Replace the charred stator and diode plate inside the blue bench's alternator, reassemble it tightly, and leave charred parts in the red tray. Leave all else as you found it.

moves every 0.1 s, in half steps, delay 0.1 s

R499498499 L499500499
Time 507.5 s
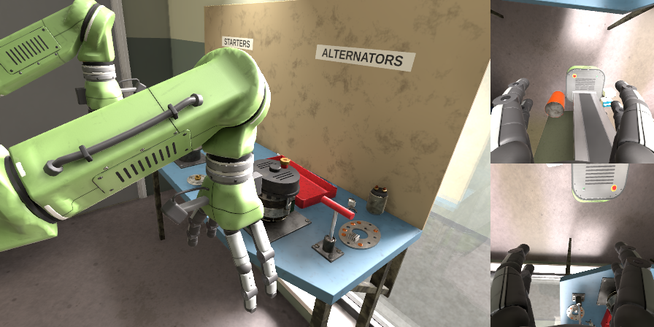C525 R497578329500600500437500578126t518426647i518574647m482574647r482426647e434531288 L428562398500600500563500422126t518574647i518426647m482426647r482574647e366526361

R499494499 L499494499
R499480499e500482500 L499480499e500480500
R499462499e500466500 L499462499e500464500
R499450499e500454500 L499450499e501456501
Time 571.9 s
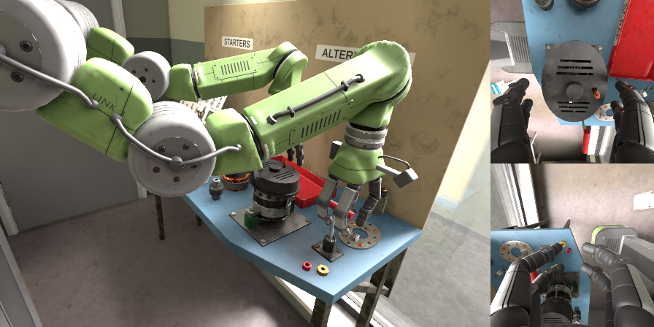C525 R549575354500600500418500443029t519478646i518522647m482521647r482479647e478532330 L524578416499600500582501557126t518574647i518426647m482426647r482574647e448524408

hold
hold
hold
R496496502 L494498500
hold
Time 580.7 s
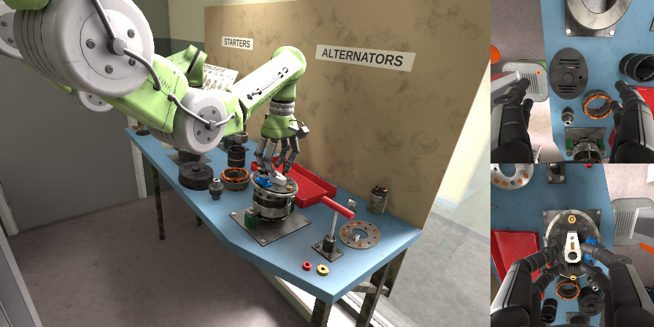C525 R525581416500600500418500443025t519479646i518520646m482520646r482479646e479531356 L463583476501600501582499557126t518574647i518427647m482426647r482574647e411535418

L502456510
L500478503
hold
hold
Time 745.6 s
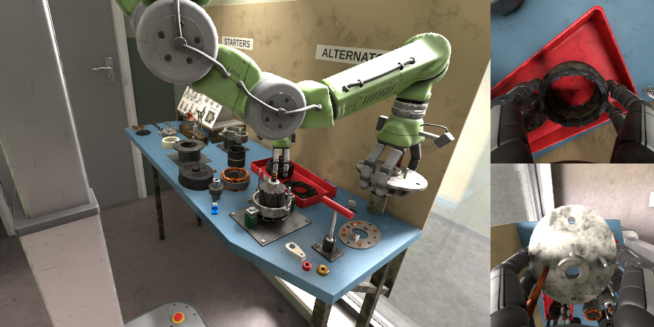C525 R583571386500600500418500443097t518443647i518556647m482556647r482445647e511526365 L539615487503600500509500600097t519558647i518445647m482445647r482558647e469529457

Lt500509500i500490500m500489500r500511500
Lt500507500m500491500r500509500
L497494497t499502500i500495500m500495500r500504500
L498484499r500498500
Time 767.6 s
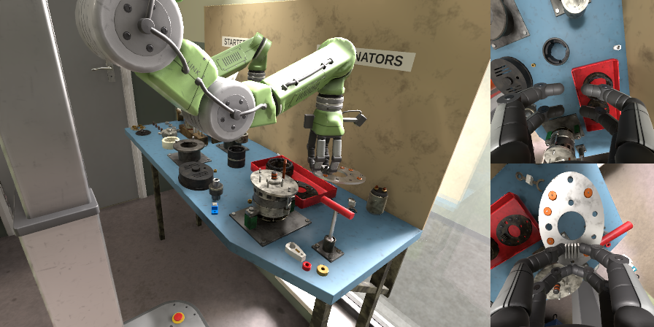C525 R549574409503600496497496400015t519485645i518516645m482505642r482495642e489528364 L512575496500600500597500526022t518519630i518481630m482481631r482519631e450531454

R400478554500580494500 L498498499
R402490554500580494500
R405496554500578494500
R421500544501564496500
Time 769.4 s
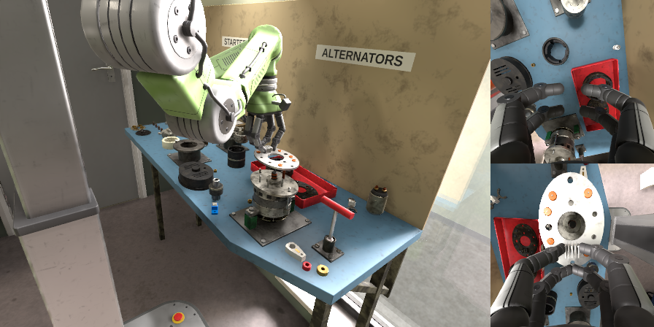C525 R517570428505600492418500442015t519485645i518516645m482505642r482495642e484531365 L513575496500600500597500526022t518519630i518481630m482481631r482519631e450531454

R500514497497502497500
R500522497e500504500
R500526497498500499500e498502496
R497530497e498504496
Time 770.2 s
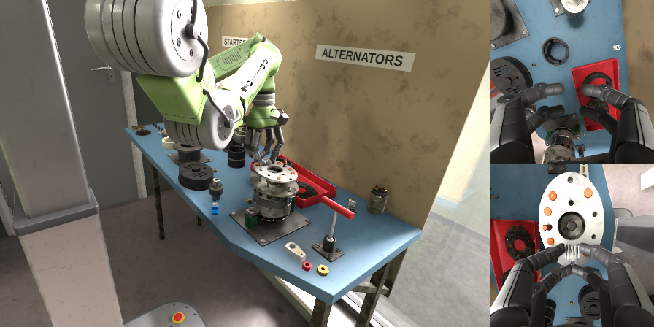C525 R517580427506599490418499443015t519485645i518516645m482505642r482495642e483533364 L513575496500600500597500526022t518519630i518481630m482481631r482519631e450531454

R498528499
R500528497
R498524499
R498514499
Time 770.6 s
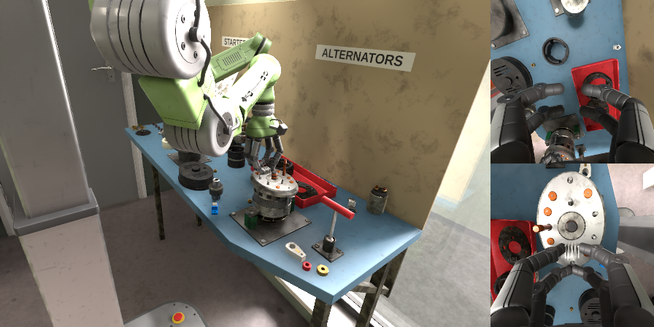C525 R517587427506599490418499443015t519485645i518516645m482505642r482495642e483536363 L513575496500600500597500526022t518519630i518481630m482481631r482519631e450531454

hold
hold
hold
Rt500513495i500480492m500487494r500513494 L491504498500484500500
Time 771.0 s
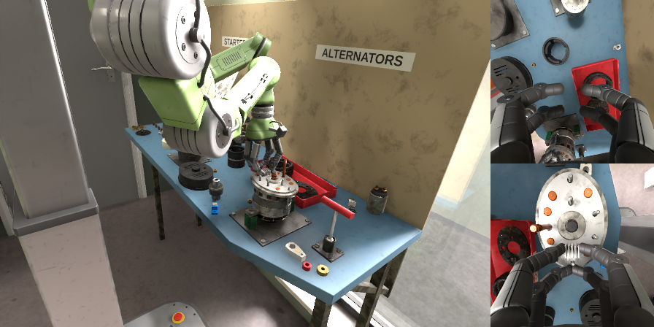C525 R517587427507599490418500443015t519485645i518516645m482505642r482495642e483536363 L513575496500600500597500526022t518519630i518481630m482481631r482519631e450531454

Rt500499500i500499500m500499500r500501500 L480510496500466500500
R498500496i500501500m500501500r500499500 L463520495500438500500
Rt500498500i500501500m500501500r500499500 L451528493500416500500
Rt500499500i500501500m500502500r500499500 L441536492500398500500
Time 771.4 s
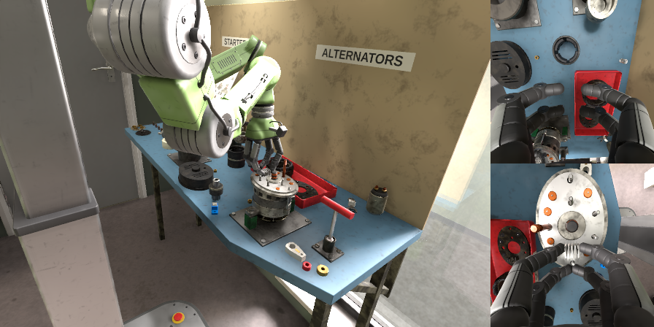C525 R517587427506599490418500443020t519483646i518518646m482506642r482493642e483536363 L507578495500600500583500555022t518519630i518481630m482481631r482519631e447534453

Rt500498500i500502500m500502500r500498500 L438536493500392500500
Rt500495500i500505500m500510502r500490502 L437536491499388502500
R500498497t500494500i500507500m500514503r500485503 L437538491499388502500
R498486499t500496501i500507501m500517505r500482505 L440548491500392500500
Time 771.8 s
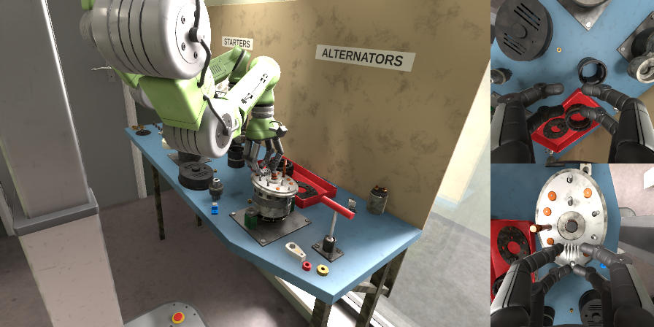C525 R517587427506599490418500443026t519479646i518521646m482510643r482490643e483536363 L495586494500600500521500598022t518519630i518481630m482481631r482519631e437540448

R500468497t500499501i500502501m500516504r500483504 L442562491500400500500
R507444495i500499501m500508502r500493502 L457580492500422500500
R517430489i500498500m500501500r500501500 L471596494500448500500
R547438472502500501500m500497500 L481602497500466500500
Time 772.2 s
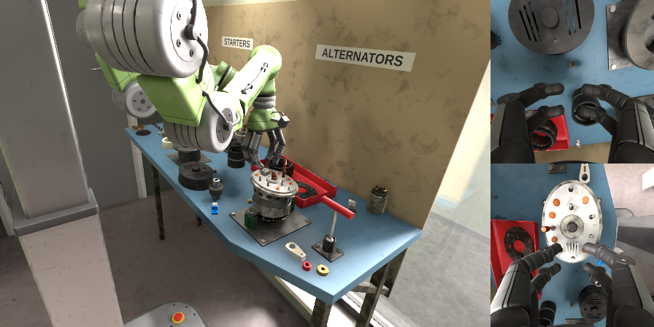C525 R518579427507599491418500443032t519477647i518524647m482526647r482473647e483534364 L484600492500600500459500591022t518519630i518481631m482481631r482519631e428544441

R579458456503500503500 L487594497500474500500
R597478443m500498500e514480499 L491570498502482501500
R603490440502500501500e518484500 L494546498503490500500
R603500440503500503500e525490505 L497522497501496498500
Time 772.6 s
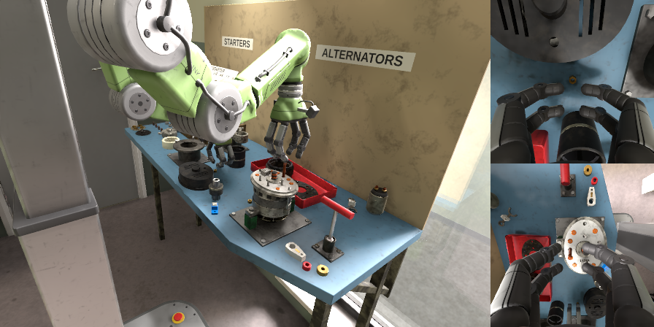C525 R534571418505600492418499443031t519477647i518523646m482523647r482476647e485529364 L482618492500600500444500583022t518519630i518481631m482481631r482519631e426545440

R603504440
R604504441503500500500
R601506442503500500500
R604506441504500501500
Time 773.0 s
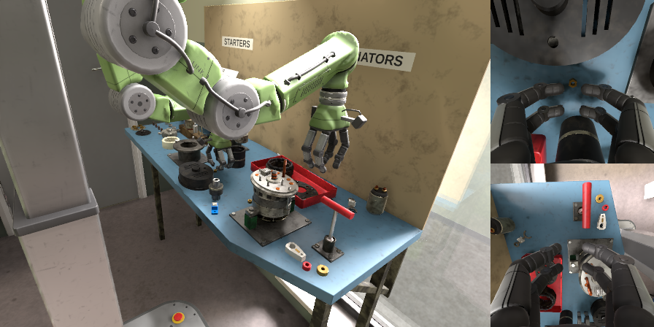C525 R556572406502600495418499443031t519477647i518523646m482523647r482476647e492527365 L482620492500600500443500582022t518519630i518481631m482481631r482519631e426545440

R604506441
R606504440503500500500
R603506440503500500500
R600504443503500500500
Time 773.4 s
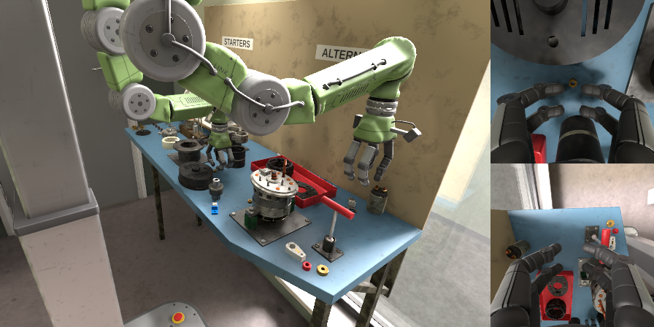C525 R577574394500600497418499443031t519477647i518523646m482523647r482476647e505526367 L482620492500600500443500582022t518519630i518481631m482481631r482519631e426545440

R591504448503500500500
R570502460
R546502473501500498500
R523500488
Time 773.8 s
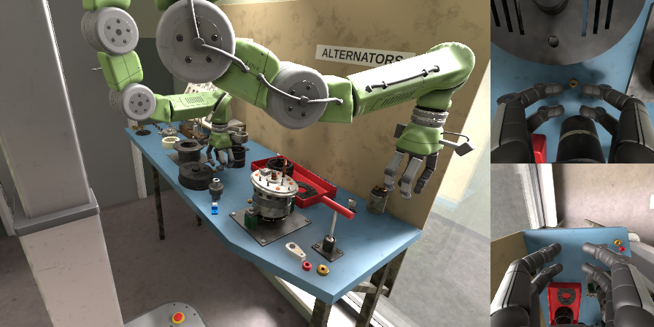C525 R594575384499600499418499443031t519477647i518523646m482523647r482476647e519522366 L482620492500600500443500582022t518519630i518481631m482481631r482519631e426545439

hold
hold
R496498502501500498500
hold
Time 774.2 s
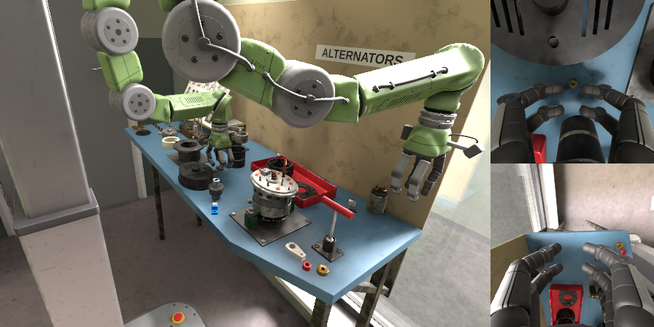C525 R596575383500600499418499443031t519477647i518523646m482523647r482476647e522521366 L482620492500600500443500582022t518519630i518481631m482481631r482519631e426545439

hold
L500508500
L497516500500502500500
L497520500
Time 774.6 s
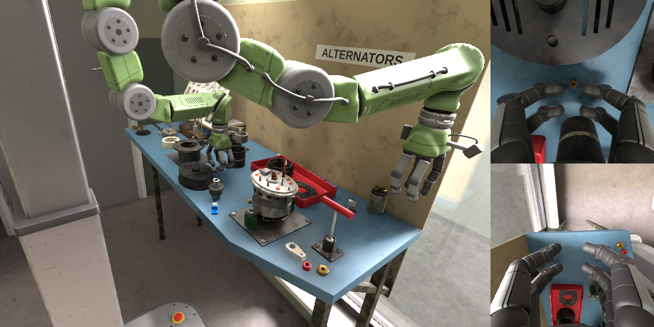C525 R596575383500600500418500443031t519477647i518523646m482523647r482476647e522521366 L482621492500600500443500582022t518519630i518481631m482481631r482519631e426545440

L497518500
L498512499
hold
hold
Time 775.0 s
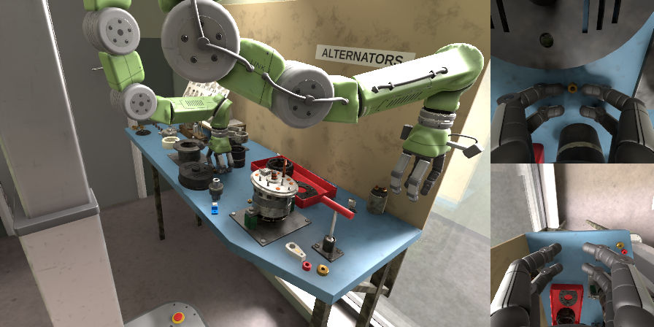C525 R596575383500600500418500443031t519477647i518523646m482523647r482476647e522521366 L482624492500600500444500583022t518519630i518481631m482481631r482519631e427545440

R498498499
Lt500496500i500503500m500503500r500497500
Lt500494500i500505500m500505500r500495500
Lm500505500
Lt500496500i500505500m500505500r500495500
Li500505500m500505500r500495500
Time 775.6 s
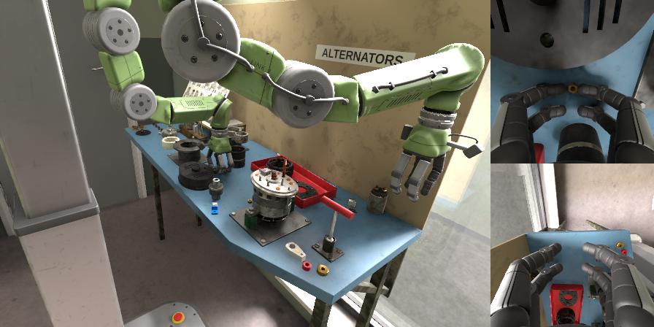C525 R596575383500600500418500443031t519477647i518523646m482523647r482476647e522521366 L482624492500600500444500583013t518514630i518485631m482485631r482515631e426545440

Lt500498500i500505500m500505500r500495500
Lt500502500i500500499m500505500r500495500
Li500499500m500505500r500495500
Lm500505500r500495500
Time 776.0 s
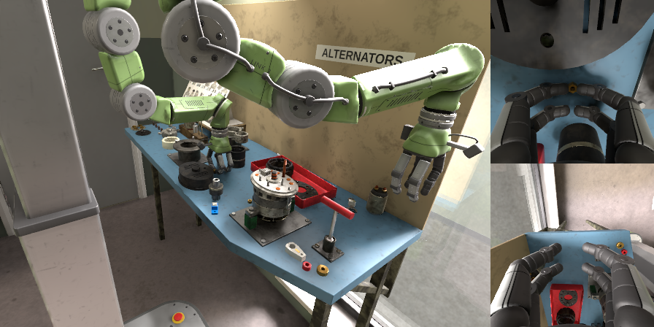C525 R596575383500600500418500443031t519477647i518523646m482523647r482476647e522521366 L482624492500600500444500583009t518513631i518488631m482490631r482510631e427545440

Lt500499499i500502499m500501499r500499499
Lt500496498i500506497m500503497r500497497
Lt500493497i500509495m500506495r500494495
L499496502i500509496m500508496r500493496
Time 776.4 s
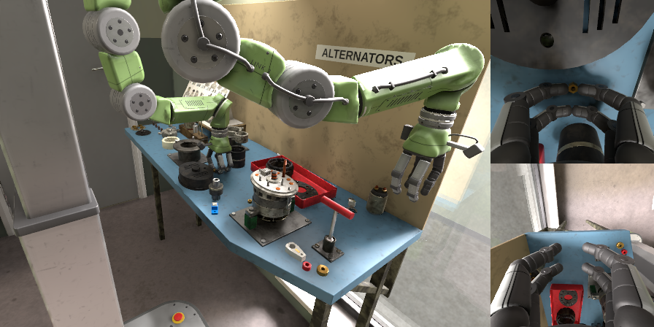C525 R596575383500600500418500443031t519477647i518523646m482523647r482476647e522521366 L482624492500600500444500583010t518514630i518488630m482493630r482507630e426545440

L500488500
L501476496
L508460481500506500500
L521446463500516500500m500506496
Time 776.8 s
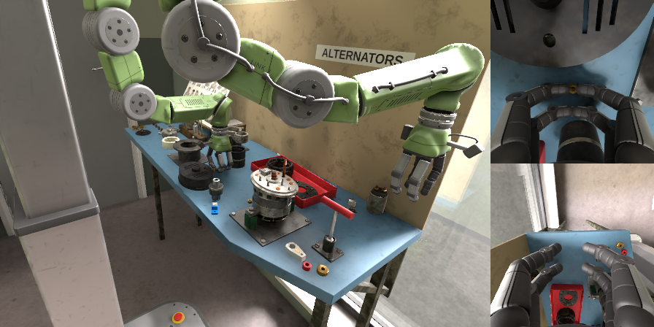C525 R596575383500600500418500443031t519477647i518523646m482523647r482476647e522521366 L482622492500600500444500583007t518512630i518489630m482495630r482506629e426545440

L535438440500524500500
L544434422500530500500
L549436413500534500500
L552442410499536502500
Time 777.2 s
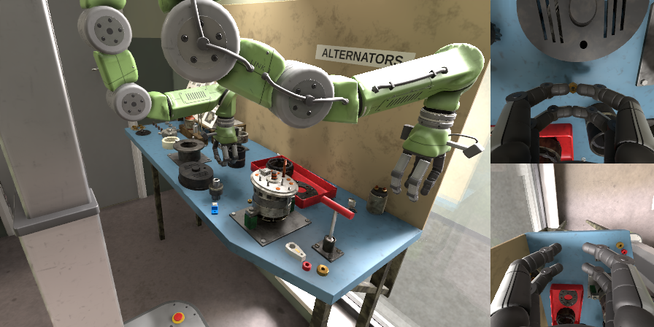C525 R596575383500600500418500443031t519477647i518523646m482523647r482476647e522521366 L489609481500600501457499590007t518512630i518489630m482495629r482506629e424545437

L555444410497536500500
L555444410497536500500
L553444409497536500500
L553444409497536500500
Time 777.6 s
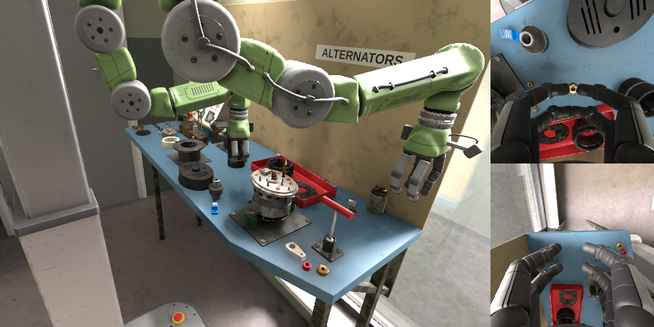C525 R596575383500600500418500443031t519477647i518523646m482523647r482476647e522521366 L500597462500600501482499598007t518512630i518489630m482495629r482506629e427544438

L554442407498536499500
L554444407498538499500
L554446407497538500500
L556448409497536500500
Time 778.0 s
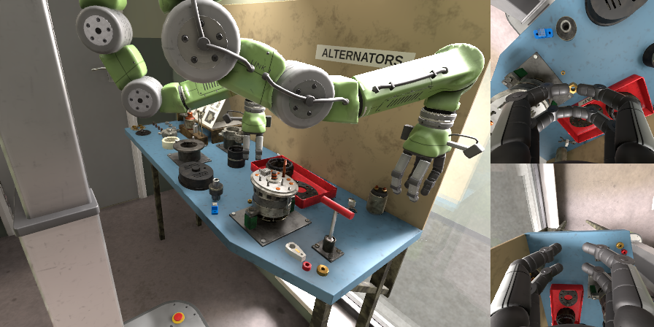C525 R596575383500600500418500443031t519477647i518523646m482523647r482476647e522521366 L511586443500600501508499600007t518512630i518489630m482495629r482506629e436541437

L556452406498536499500
L556458406500538500500
L558474403500540500500
L556494403497538500500
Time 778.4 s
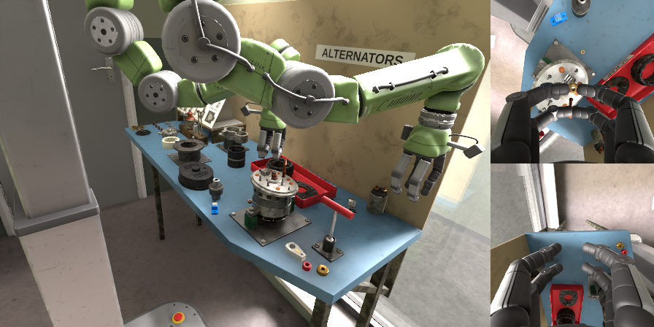C525 R596575383500600500418500443031t519477647i518523646m482523647r482476647e522521366 L524576423500600501534499594007t518512630i518489630m482495629r482506629e450536433

L551524412498536499500
L542546428498530499500
L526552454497518497500
L512542476497508497500
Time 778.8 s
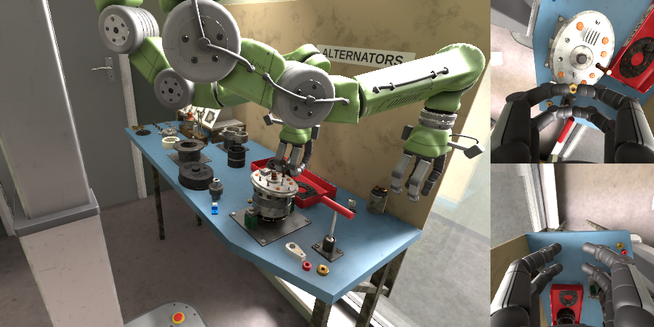C525 R597575383500600500418500443031t519477647i518523646m482523647r482476647e522521366 L535580405498600501557500582007t518512630i518489630m482495629r482506629e462532425

L501524493
L497508500
hold
hold
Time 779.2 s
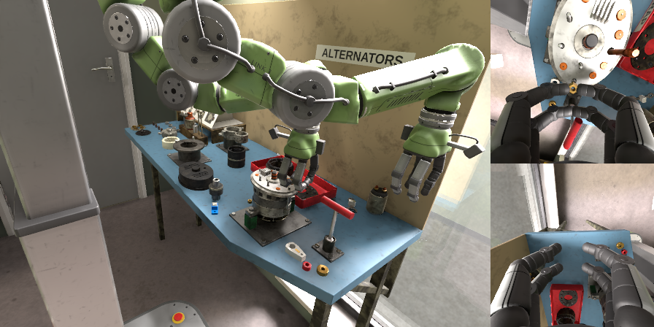C525 R596575383500600500418500443031t519477647i518523646m482523647r482476647e522521366 L537586401499600500560500580007t518512630i518489630m482495629r482506629e464532424

hold
hold
L497500503
hold
